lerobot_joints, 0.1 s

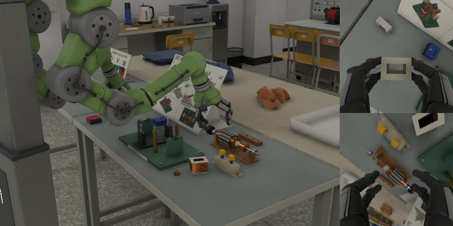R joints 10 -31 72 73 145 109 10, 522 -275 950, 40 -7 -91, -51 81 -29, 72, tips 18 -44 147, 18 43 147, -18 43 147, -18 -44 147. L joints 12 -18 42 91 41 -112 134, 517 276 905, 40 2 -92, 29 -95 11, 52, tips 18 34 146, 18 -35 146, -18 -35 146, -18 34 146. Torso joints 750. Base. Camera -551 -1173 1488, 64 69 -34, 72 -69 -2
{"right_j1.pos": 10.0, "right_j2.pos": -31.4, "right_j3.pos": 72.3, "right_j4.pos": 72.9, "right_j5.pos": 145.0, "right_j6.pos": 108.8, "right_j7.pos": 10.1, "right_grip.pos": 57, "right_thumb_x.pos": 18.4, "right_thumb_y.pos": -44.3, "right_thumb_z.pos": 146.9, "right_index_x.pos": 18.4, "right_index_y.pos": 43.4, "right_index_z.pos": 146.7, "right_middle_x.pos": -18.4, "right_middle_y.pos": 43.4, "right_middle_z.pos": 146.7, "right_ring_x.pos": -18.4, "right_ring_y.pos": -43.7, "right_ring_z.pos": 146.8, "left_j1.pos": 12.5, "left_j2.pos": -17.9, "left_j3.pos": 42.3, "left_j4.pos": 90.9, "left_j5.pos": 40.6, "left_j6.pos": -112.1, "left_j7.pos": 133.6, "left_grip.pos": 42, "left_thumb_x.pos": 18.4, "left_thumb_y.pos": 33.8, "left_thumb_z.pos": 146.2, "left_index_x.pos": 18.4, "left_index_y.pos": -34.6, "left_index_z.pos": 146.3, "left_middle_x.pos": -18.4, "left_middle_y.pos": -34.6, "left_middle_z.pos": 146.2, "left_ring_x.pos": -18.4, "left_ring_y.pos": 33.9, "left_ring_z.pos": 146.2, "t1.pos": 749.9, "forward.pos": 0.0, "left.pos": 0.0, "turn_left.pos": 0.0}

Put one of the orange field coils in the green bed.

{"right_j1.pos": 10.1, "right_j2.pos": -31.4, "right_j3.pos": 72.4, "right_j4.pos": 73.0, "right_j5.pos": 145.0, "right_j6.pos": 108.9, "right_j7.pos": 10.0, "right_grip.pos": 57, "right_thumb_x.pos": 18.4, "right_thumb_y.pos": -44.1, "right_thumb_z.pos": 146.9, "right_index_x.pos": 18.4, "right_index_y.pos": 43.8, "right_index_z.pos": 146.8, "right_middle_x.pos": -18.4, "right_middle_y.pos": 43.8, "right_middle_z.pos": 146.8, "right_ring_x.pos": -18.4, "right_ring_y.pos": -44.1, "right_ring_z.pos": 146.8, "left_j1.pos": 5.0, "left_j2.pos": -19.7, "left_j3.pos": 43.5, "left_j4.pos": 94.3, "left_j5.pos": 41.0, "left_j6.pos": -115.0, "left_j7.pos": 137.0, "left_grip.pos": 30, "left_thumb_x.pos": 18.4, "left_thumb_y.pos": 7.7, "left_thumb_z.pos": 137.9, "left_index_x.pos": 18.4, "left_index_y.pos": 1.9, "left_index_z.pos": 133.4, "left_middle_x.pos": -18.4, "left_middle_y.pos": 2.6, "left_middle_z.pos": 132.8, "left_ring_x.pos": -18.4, "left_ring_y.pos": -1.4, "left_ring_z.pos": 133.4, "t1.pos": 749.1, "forward.pos": -0.1, "left.pos": -0.1, "turn_left.pos": 0.0}
